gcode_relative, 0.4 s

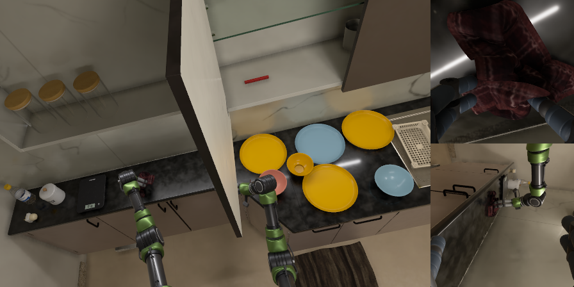R 643 105 190, 1 97 -23, -18 23 96, 126, tips 0 -75 146, 12 74 147, -12 74 147. L 742 640 45, 26 -8 -96, 31 95 0, 56, tips 0 37 145, 12 -36 146, -12 -36 147. Base. Camera 105 -144 1474, 52 21 -83, 11 -98 -18

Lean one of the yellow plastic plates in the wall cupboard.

T2 G91 G1 X-22.0 Y-6.2 Z62.7
